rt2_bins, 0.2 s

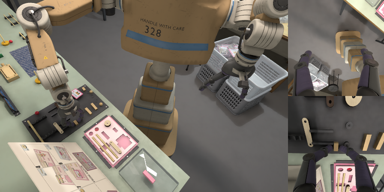R 405 -346 20, 0 0 -100, -82 57 0, 17, tips 0 -17 146, 0 17 146. L 299 232 290, 0 0 -100, 0 -100 0, 126, tips 0 75 146, 0 -74 147. Base. Camera 748 -13 757, -61 -5 -79, -18 98 8

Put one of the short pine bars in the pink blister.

0 128 128 126 128 128 128 219 128 128 128 128 128 128 128 128 128 128 128 128 0 128 128 128 128 128 128 128 128 128
